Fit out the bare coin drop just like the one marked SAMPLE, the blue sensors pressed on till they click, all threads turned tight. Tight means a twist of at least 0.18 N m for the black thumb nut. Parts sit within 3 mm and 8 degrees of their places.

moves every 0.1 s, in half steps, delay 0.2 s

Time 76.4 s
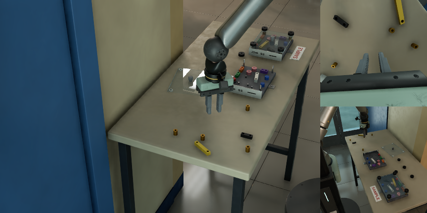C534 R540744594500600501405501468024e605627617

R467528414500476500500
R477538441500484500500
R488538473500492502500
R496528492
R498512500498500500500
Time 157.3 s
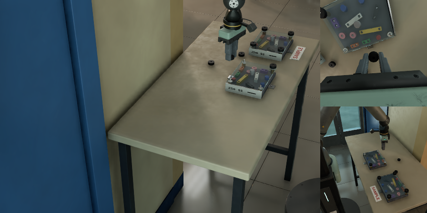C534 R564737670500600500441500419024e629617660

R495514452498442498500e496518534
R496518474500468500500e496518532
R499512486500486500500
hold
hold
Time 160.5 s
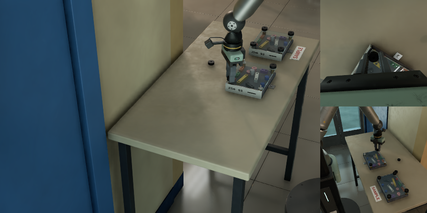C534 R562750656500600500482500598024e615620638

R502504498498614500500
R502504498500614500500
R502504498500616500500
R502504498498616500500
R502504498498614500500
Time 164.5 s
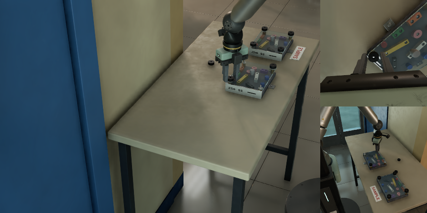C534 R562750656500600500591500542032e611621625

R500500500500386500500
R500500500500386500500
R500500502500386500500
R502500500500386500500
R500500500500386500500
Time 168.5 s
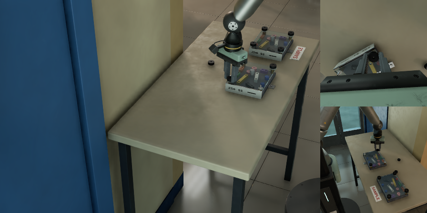C534 R562750656500600500438500578025e616619642

R500500500500610500500
R502500500500610500500
R502500500500608500500
R502500500500608500500e492506470
R502500500500610500500
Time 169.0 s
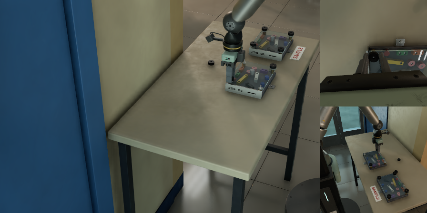C534 R562750656500600500548500588025e612620631

R502500500500610500500
R502500500500610500500
R502500500500608500500
R502500500500608500500
R502500500500610500500
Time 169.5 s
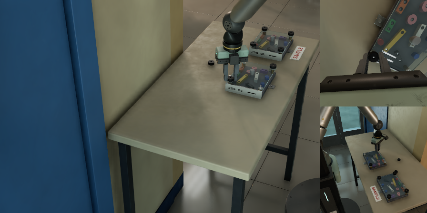C534 R562750656500600500600500500025e610623621

R502500500500610500500
R502500500500608500500
R502500500500608500500
R502500500500610500500
R502498500500610500500
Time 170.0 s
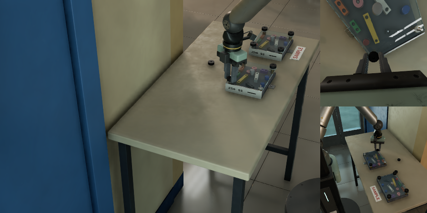C534 R562750656500600500558500418025e606627610

R502498500500610498500
R502498500500608498500
R502498500500608498500
R502498500500584498500
R502498500500540500500
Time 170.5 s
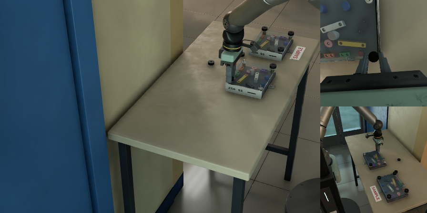C534 R562750656499600500447499415025e603635598

hold
hold
R502498500500498498510
R502498500500498498507
hold
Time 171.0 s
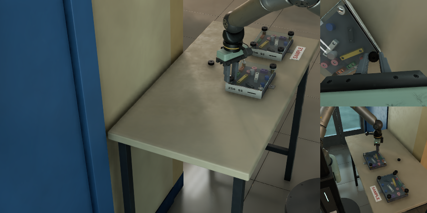C534 R562750656499600500419499442025e602638595

hold
R500502500500492500500
R500502500500452500500
R500500500500410500500
R500498500500394500500
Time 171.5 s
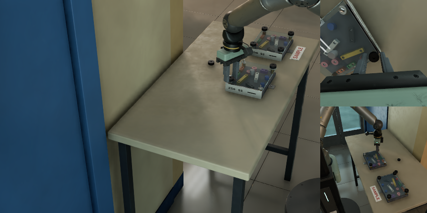C534 R562750656500600500421500439032e602638595

R500500500500392500500
R500500500500390502500
R500500500500390502500
R500498500500390500500
R500500500500390500500
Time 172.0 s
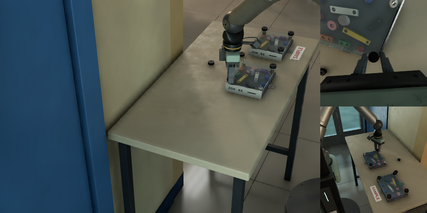C534 R562750656500600500495500400032e605630604

R500500500500392500500
R500500500500392500500
R498500500500390500500e513482547
R500498500500390500500
R500498500500390500500
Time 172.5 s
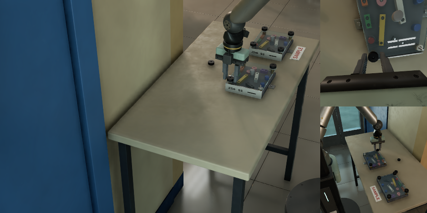C534 R562750656500600500590500457032e608625615

R500500500500392500500
R500500502500392500500
R500500500500390498500
R500500500500390500500
R500500500500392500500
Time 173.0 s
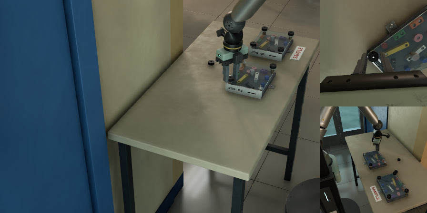C534 R562750656500600500581500558032e612621627

R502500500500392500500
R500500498500390500500
R500500500500392500500
R500500500500392500500
R500500500500390500500
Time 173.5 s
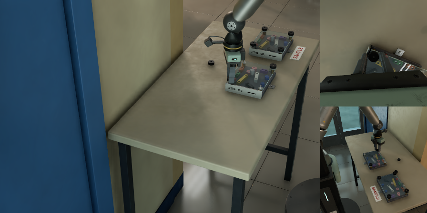C534 R562750656500600500488500599032e615620638

R500500500500390500500
R500500500500392500500
R500500500500392500500
R500500500500390500500
R500500500500398500500
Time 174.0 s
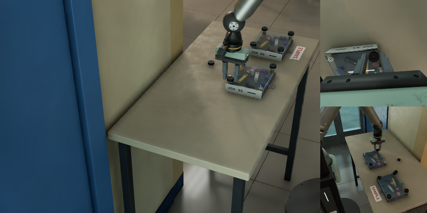C534 R562750656500600500412500547032e618620648

R500500500500440500500
R500500500500480500500
hold
hold
R500500500500502500468
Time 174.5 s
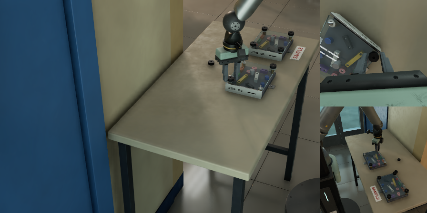C534 R562750656500600500405500468032e619621655

hold
hold
hold
R500500500500508500500
R500500500500548500500e498498492
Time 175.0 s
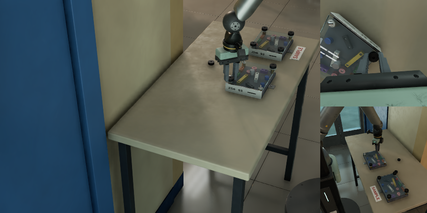C534 R562750656500600500405500468023e619621655

R500500500500588500500
R500500500500606500500
R500500500500610500500
R502500500500610500500
R502500500500610500500
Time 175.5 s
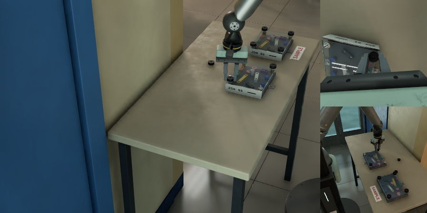C534 R562750656500600500403500525023e618620650

R502500500500610500500
R502500500500610500500
R502500500500608500500
R502500500500608500500
R502500500500610500500
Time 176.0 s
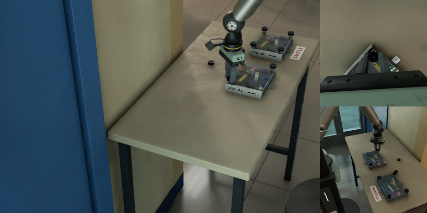C534 R562750656500600500476500597023e615620639

R502500500500610500500
R502500500500610500500
R502500500500610500500
R502500500500608500500
R502500500500608500500
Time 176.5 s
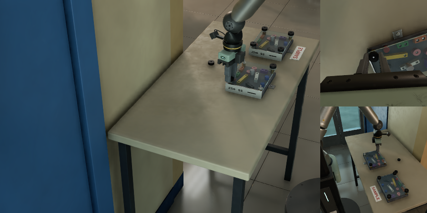C534 R562750656500600500566500576023e612621628

R502500500500610500500
R502500500500610500500
R502500500500610500500
R502500500500608500500e490514467
R500500500500608500500
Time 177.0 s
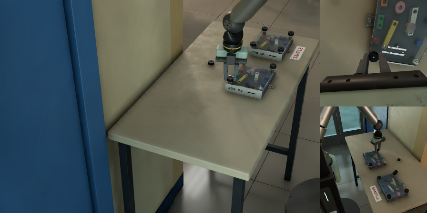C534 R562750656500600500595500469023e608624617

R500500500500610500500
R500500500500610500500
R500500500500606500500
R500500500500586500500
R500498500500564500500
